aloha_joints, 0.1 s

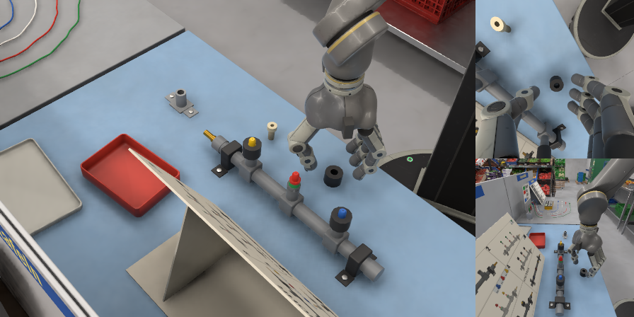R joints 56 46 30 105 -43 48 -142, 504 -276 64, -3 6 -100, -50 86 6, 56, tips 0 -41 176, 30 39 178, 0 39 178, -30 39 178. Torso joints 856. Camera 1212 -143 865, -60 -27 -76, -43 90 3
[0.982, 0.803, 0.524, 1.825, -0.749, 0.836, -2.483, 0.37, 0.000, -0.041, 0.176, 0.030, 0.039, 0.178, 0.000, 0.039, 0.178, -0.030, 0.039, 0.178, 0.856]

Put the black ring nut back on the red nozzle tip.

[0.983, 0.805, 0.525, 1.829, -0.754, 0.833, -2.492, 0.37, 0.000, -0.041, 0.176, 0.030, 0.038, 0.178, 0.000, 0.039, 0.178, -0.030, 0.039, 0.178, 0.856]
